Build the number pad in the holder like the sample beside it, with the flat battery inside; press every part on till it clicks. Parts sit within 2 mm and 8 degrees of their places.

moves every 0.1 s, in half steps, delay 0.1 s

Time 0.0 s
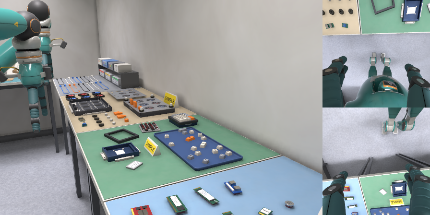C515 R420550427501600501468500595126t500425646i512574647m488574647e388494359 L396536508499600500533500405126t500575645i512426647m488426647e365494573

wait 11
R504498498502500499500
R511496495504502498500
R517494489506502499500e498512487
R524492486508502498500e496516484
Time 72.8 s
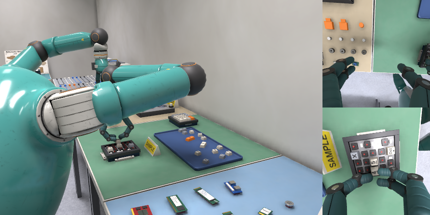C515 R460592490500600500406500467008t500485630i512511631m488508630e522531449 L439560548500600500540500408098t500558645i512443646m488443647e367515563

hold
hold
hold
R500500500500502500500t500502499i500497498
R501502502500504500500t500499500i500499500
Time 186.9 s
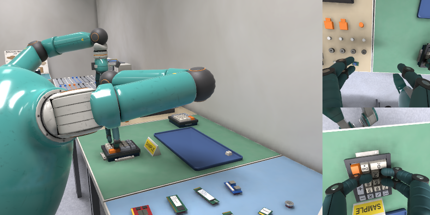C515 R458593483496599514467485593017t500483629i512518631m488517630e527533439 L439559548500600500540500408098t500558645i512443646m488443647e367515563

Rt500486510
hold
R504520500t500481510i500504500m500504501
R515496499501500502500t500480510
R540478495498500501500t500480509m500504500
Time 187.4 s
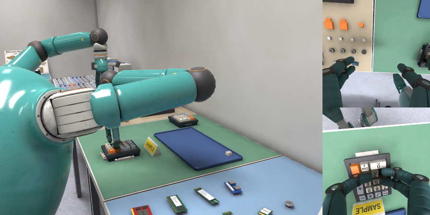C515 R459592483495599515467484593021t500481631i512519631m488519631e528532438 L438559548500600500540500408098t500558645i512443646m488443647e367515563

R581480488497498499500t500484505m500502500
R612486486497498499500t500497499e529486389
R623492487497498499500t500510493e520488387
R623498487495498498500t500513492e512494402
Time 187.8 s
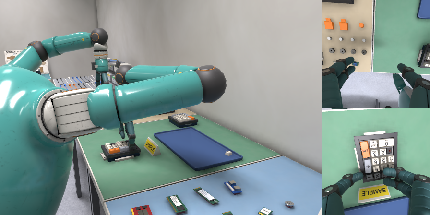C515 R478588481495599512466487593040t500464637i512522631m488521631e533529417 L439559548500600500540500408098t500558645i512443646m488443647e367515562

R626502488495498498500t500511494e503496420
R624500489495498498500
R623500487495498498500
R624500489496498496500
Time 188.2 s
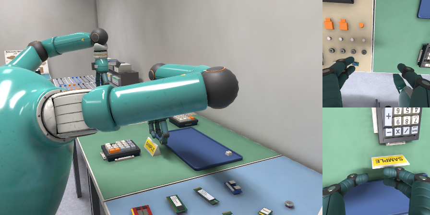C515 R506588478496600508465491593027t500477630i512522631m488521631e533529402 L439559548500600500540500408098t500558645i512443646m488443647e367515563

R624502489496498496500
R623502487494498496500
R624500489
R624502489496498497500
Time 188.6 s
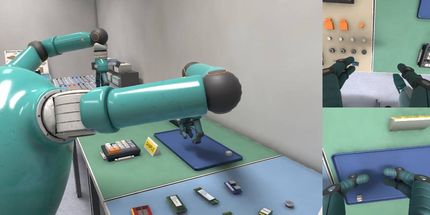C515 R533588475498600504464495593027t500477630i512522631m488521631e533530398 L439559548500600500540500408098t500558645i512443646m488443647e367515563

R622506488496496496500e503504519
R607516491496496496500e504506525
R572532495496498497500e505514522
R535542498496500497500e503516514
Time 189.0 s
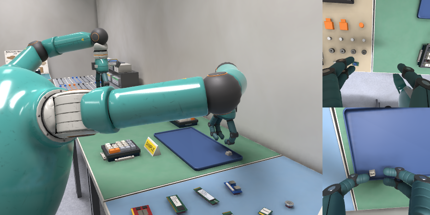C515 R558591473499600501462499592027t500477630i512522631m488521631e534533402 L439559548500600500540500408098t500558645i512443646m488443647e367515562

R512526501
hold
hold
hold
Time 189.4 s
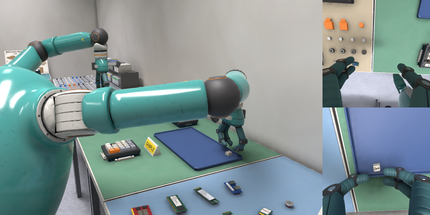C515 R561595472500600500462500592027t500477630i512522631m488521631e534534403 L439559548500600500540500408098t500558645i512443646m488443647e367515563

R500500500
R500504500t500504500i500494500m500495500
R498514501500498500500
R496522502m500495500
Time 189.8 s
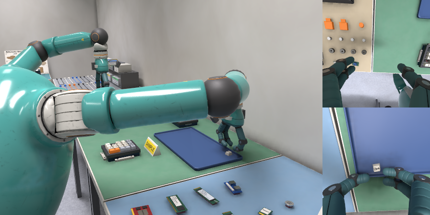C515 R561596472500600500461500592021t500480630i512518631m488518631e534534403 L439559548500600500540500408098t500558645i512443646m488443647e367515563

R498520501t500503500i500494500m500495500
R500512500t500503500i500494500m500495500
R500506500t500503500i500494500m500495500
Rt500504499i500496499m500496500
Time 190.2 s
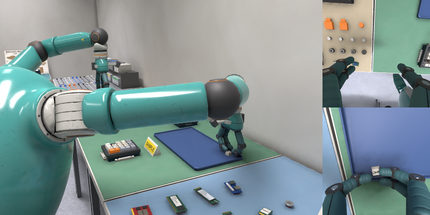C515 R560599473500600500461500592012t500483630i512512631m488513630e534535403 L439559548500600500540500408098t500558645i512443646m488443647e367515563

Rt500504499
Rt500500499m500501500
Rt500502498i500496498m500500499
R499494498500502500500m500499500
R494464501500510500500t500503498i500496498
